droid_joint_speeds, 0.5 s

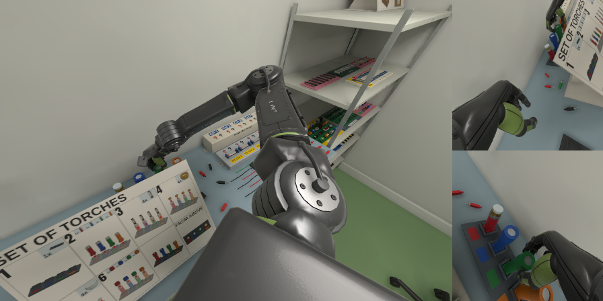R joints 106 64 -125 114 -127 46 -116, 491 -286 127, -1 0 -100, 100 7 -1, 35, tips 15 21 124, 24 71 125, 6 72 125, -10 40 66, -22 39 59. L joints 98 49 -98 84 113 -56 -31, 557 194 232, 0 0 -100, -50 87 0, 13, tips 15 -27 124, 15 -66 125, 7 -44 74, -10 -40 66, -21 -39 60. Torso joints 466. Base. Head -59 44. Camera 66 -71 618, 37 -62 -70, -86 -51 0

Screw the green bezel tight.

[-0.06, -0.06, 0.07, 0.06, -0.15, 0.29, 0.45, 0.86, 0.006, 0.058, -0.020, -0.004, -0.029, -0.009, 0.000, -0.027, -0.009, 0.000, 0.002, -0.006, 0.001, 0.000, -0.006, 0.00, 0.00, 0.00, 0.00, 0.00, 0.00, 0.00, 0.87, 0.000, 0.000, 0.000, 0.000, 0.000, 0.000, 0.000, 0.000, 0.000, 0.000, 0.000, 0.000, 0.000, 0.000, 0.000, 0.000, 0.000, 0.000, 0.000, 0.00, 0.00]
